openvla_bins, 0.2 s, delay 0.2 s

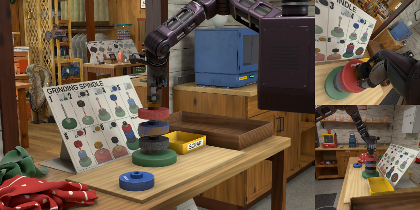R -13 -27 1542, 2 99 17, -4 -17 99, 37, tips 13 6 104, 13 73 106, 5 36 62, -9 34 55, -18 33 50. Base. Camera 1325, -2 -99 -17

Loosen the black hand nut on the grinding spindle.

127 128 128 128 139 130 34 128 134 128 128 122 128 128 128 128 128 128 128 128 128 128 128 128 128
